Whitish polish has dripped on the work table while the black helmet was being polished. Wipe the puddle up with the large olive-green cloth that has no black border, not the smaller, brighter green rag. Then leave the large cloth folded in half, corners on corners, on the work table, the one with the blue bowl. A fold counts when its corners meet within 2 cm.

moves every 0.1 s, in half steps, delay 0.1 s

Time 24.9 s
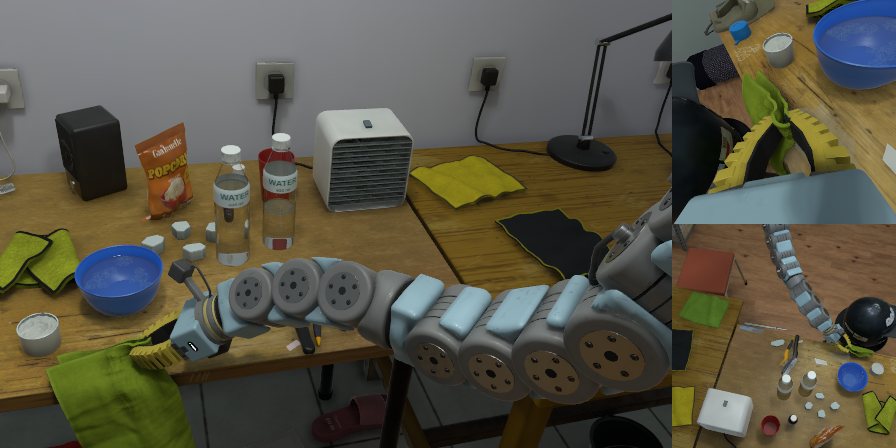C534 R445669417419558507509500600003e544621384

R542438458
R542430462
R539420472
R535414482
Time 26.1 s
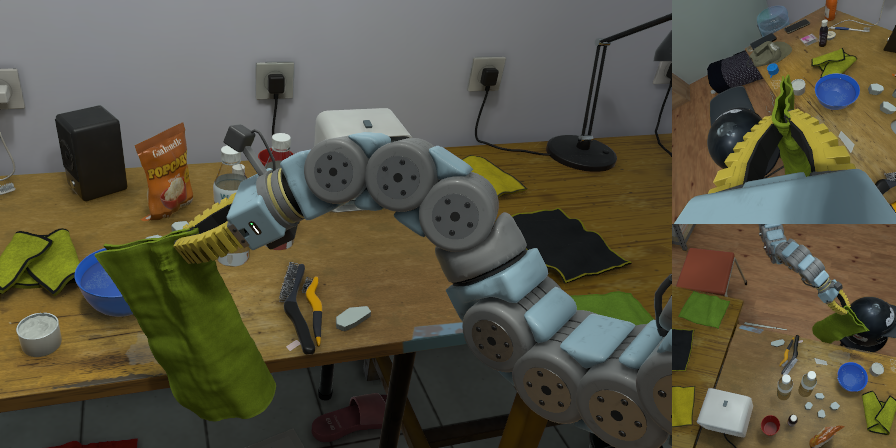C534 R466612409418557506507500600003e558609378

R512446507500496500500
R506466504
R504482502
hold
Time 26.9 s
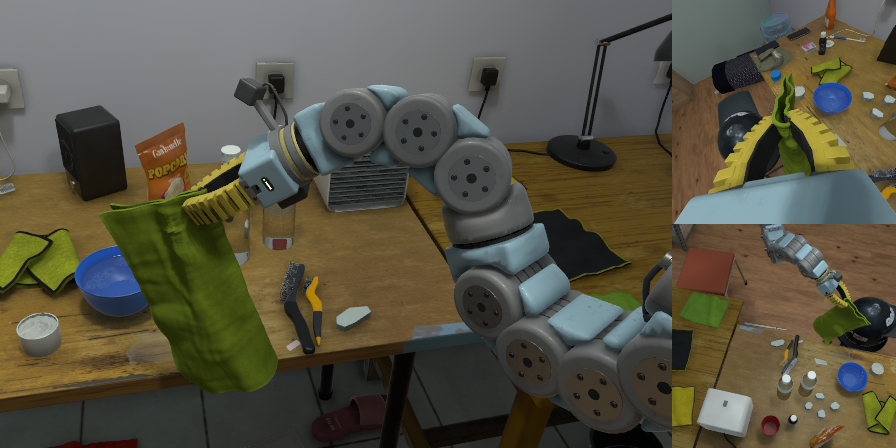C534 R468602410418557505505500600003e555603382

hold
hold
hold
hold
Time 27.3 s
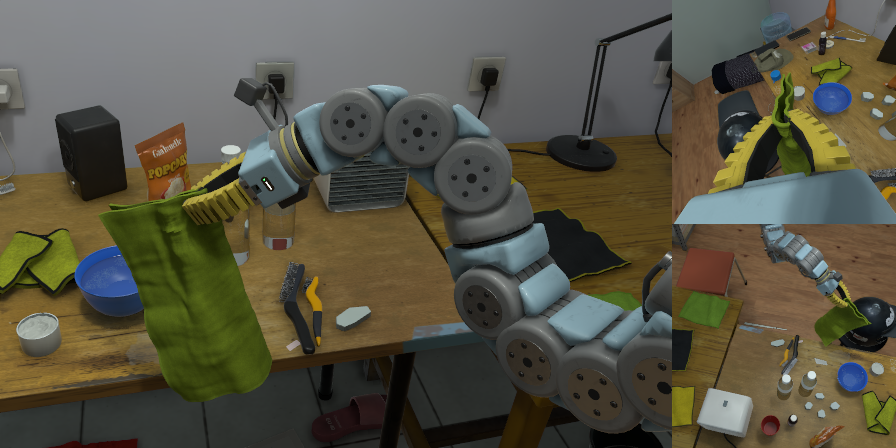C534 R469602410418557505505500600003e555603382

hold
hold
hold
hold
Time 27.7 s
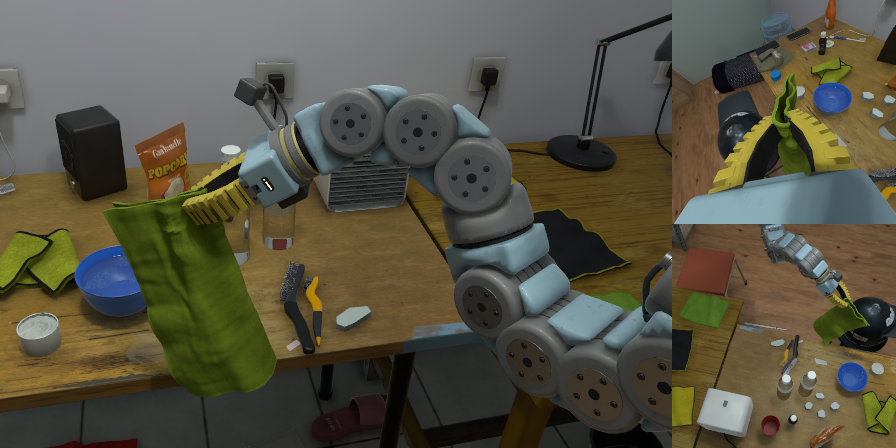C534 R469602410418557505505500600003e555603382

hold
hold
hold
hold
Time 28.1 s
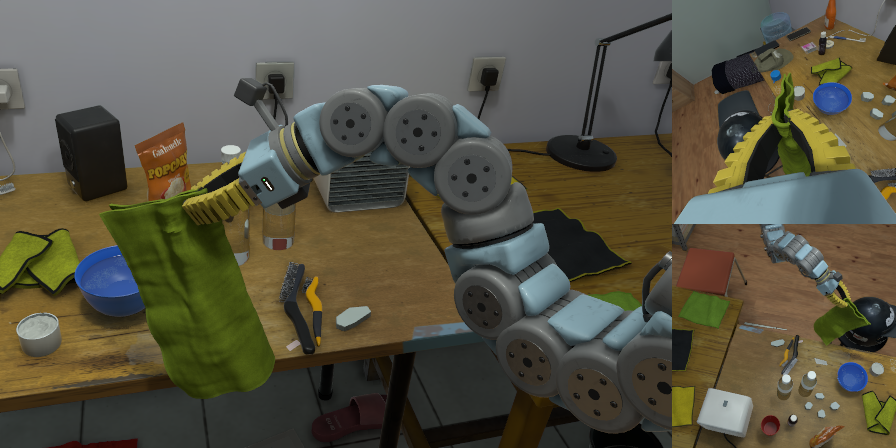C534 R469602410418557505505500600003e555603382

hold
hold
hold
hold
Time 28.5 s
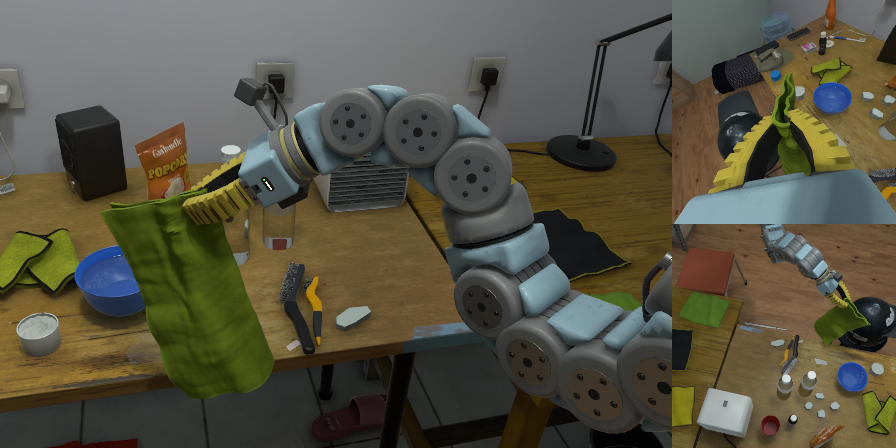C534 R469602410418557505505500600003e555603382

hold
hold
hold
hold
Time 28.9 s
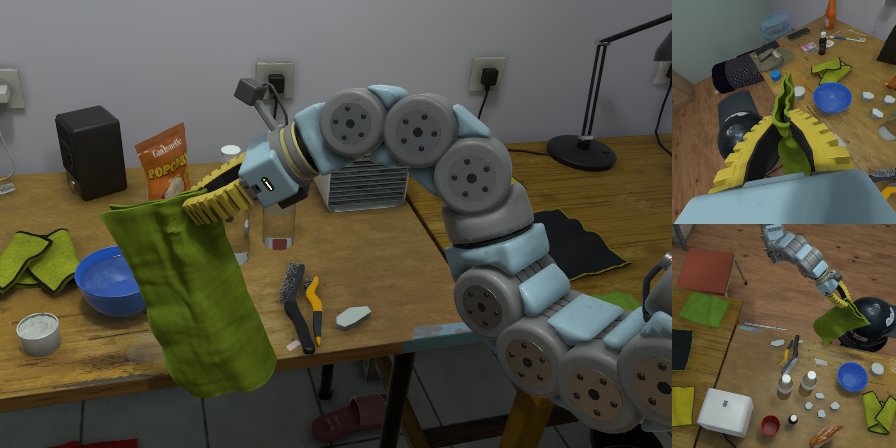C534 R469602410418557505505500600003e555603382

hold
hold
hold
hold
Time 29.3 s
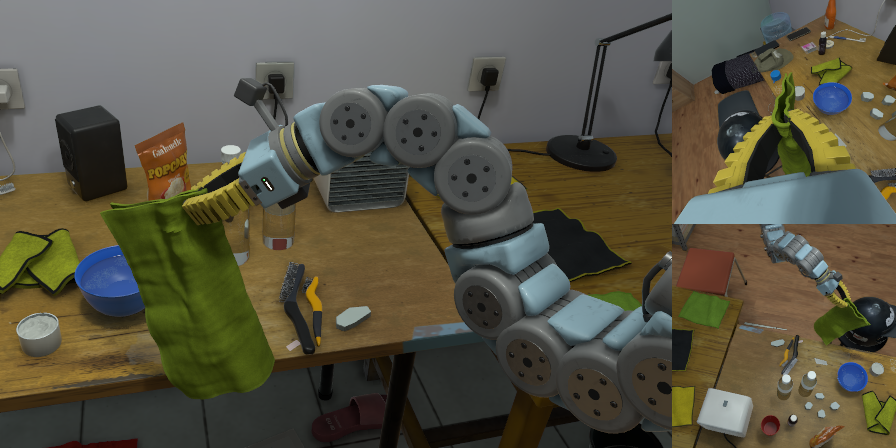C534 R469602410418557505505500600003e555603382

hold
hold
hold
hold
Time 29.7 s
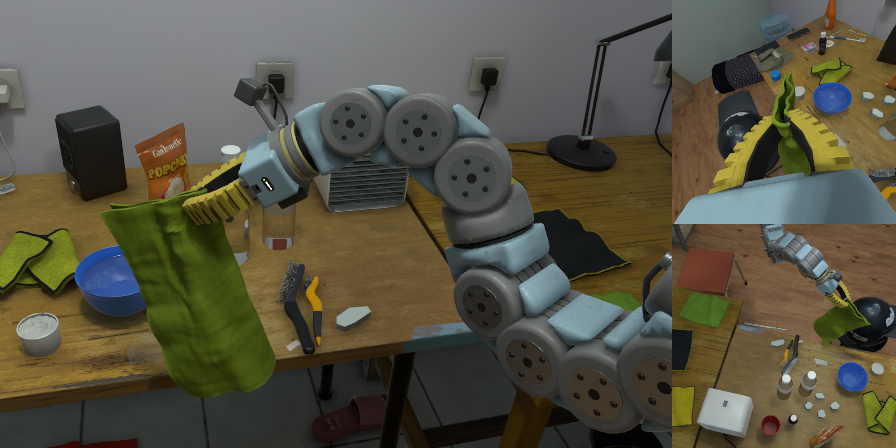C534 R469602410418557505505500600003e555603382

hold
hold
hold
R506498508500502500500
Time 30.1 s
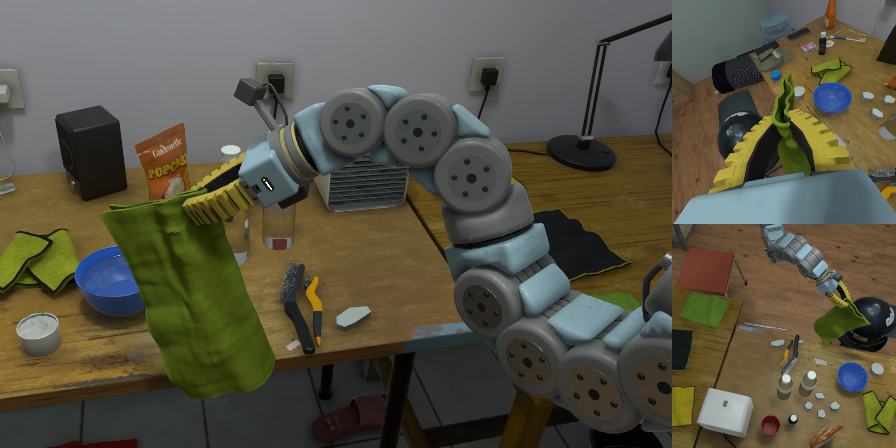C534 R469602410418557505505500600003e555603382

R515494519500504500500
R530492536500508500500
R543490550500512500500
R555490563500514500500e529494527
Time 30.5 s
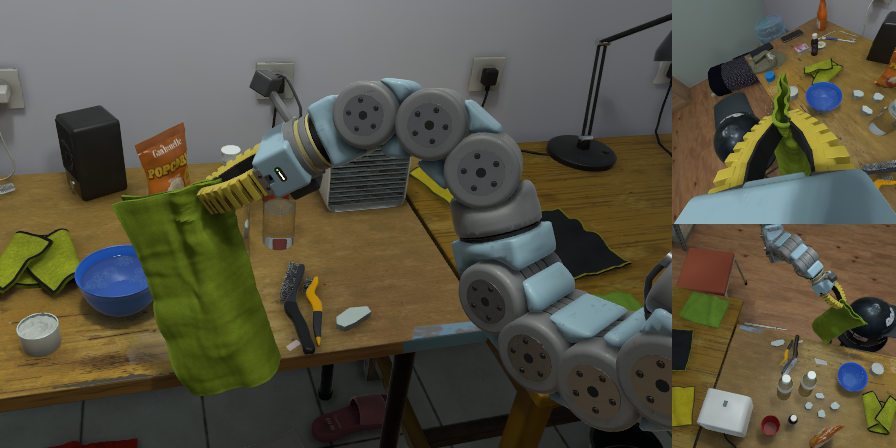C534 R473600416418557508510500599003e557603384

R562486575500516500500e532492534
R564486579500516500500e530492532
R564488577500516500500e530492531
R566492575500518498500e532494528
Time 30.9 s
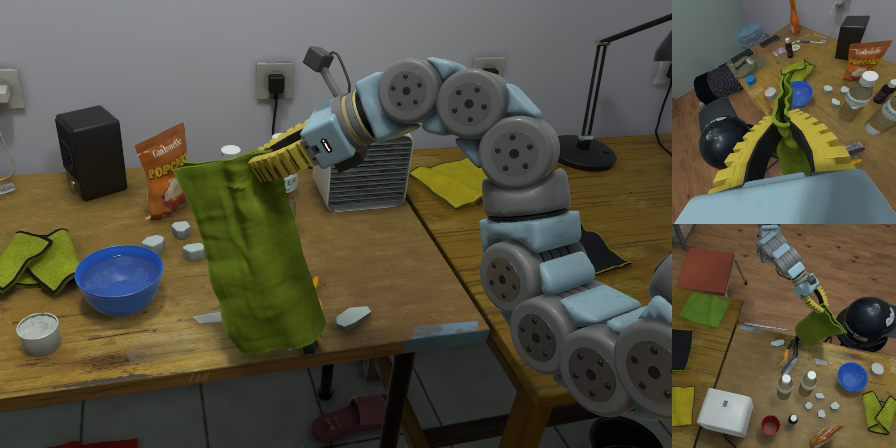C534 R487597432420557518522500598003e564601390

R568498573500518498500e533496526
R568510569500516500500e535502520
R567518565500514500500e539508516
R567522561500514500500e541510514
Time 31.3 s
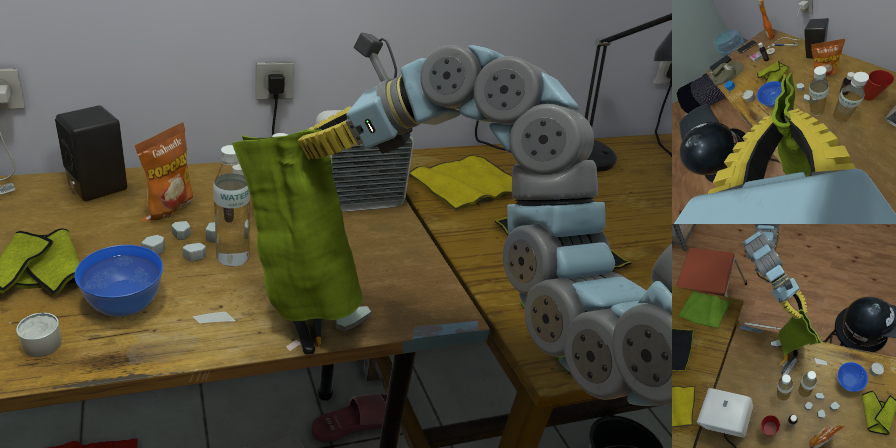C534 R502598448423557527533500594003e571601395

R565520559500516500500e539508512
R559520553500514500500
R550518545500512500500
R536514532500508498500
